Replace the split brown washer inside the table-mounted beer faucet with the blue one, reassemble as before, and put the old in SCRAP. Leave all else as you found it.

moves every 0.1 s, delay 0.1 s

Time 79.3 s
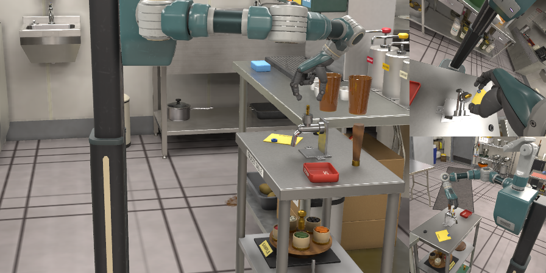C516 R580609737501600499406501533043t515517625i524576625m506576626r490541566l479539560e552547677

R498520500501558500500
R499520500500556500500
R498519501500552500500
R498517501501538500500
R499514501501524499500
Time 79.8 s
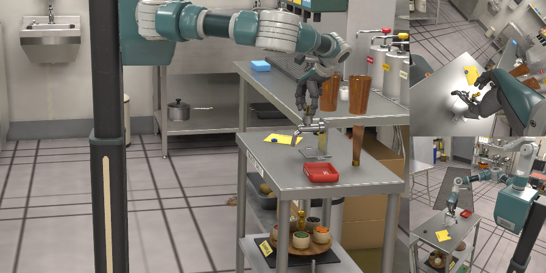C516 R579620736499600499476501597043t515517625i524576625m506576626r490541566l479539560e542549651

R500510501501512499500
R500505501501505499500
R499502501500502500500
hold
hold
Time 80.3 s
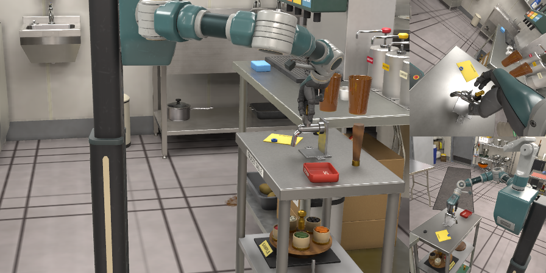C516 R579622736500600500488500599043t515517625i524576625m506576626r490541566l479539560e541549650

hold
hold
hold
R500500501
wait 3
R499500501500499500500t500506500i500494500m500494500
R499501501500498500500t500512500i500489500m500488500
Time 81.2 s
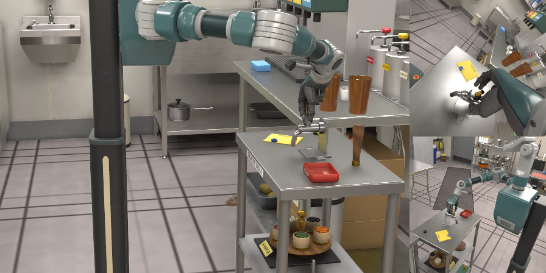C516 R580623736500600500487500599042t515518625i524575625m506575626r490541566l479539560e541549650

R499501501500497499500t500512500i500488500m500487500
R499500501500497499500t500512500i500487500m500487500
R499499501500497500500t500506498i499498499m500497498
R499500500500497500500t502520493i498493497m499492495r500500498l500500498
R499501500500495500500t503533486i497487494m499487491r500500497l501500497
